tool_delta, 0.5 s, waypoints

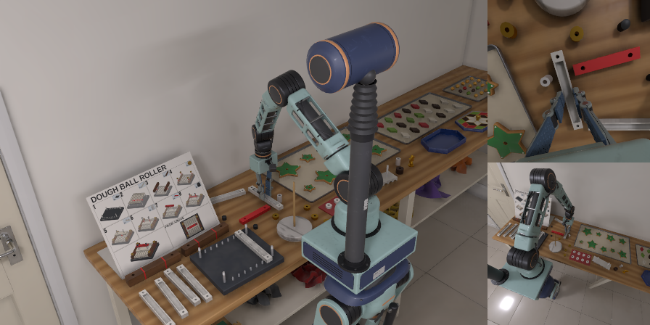R 12 1174 1678, 0 100 1, -78 0 -63, 22. Base. Camera 1210, -3 52 85, 100 6 0

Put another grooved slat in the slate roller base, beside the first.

R513515425500500500487 B500500500
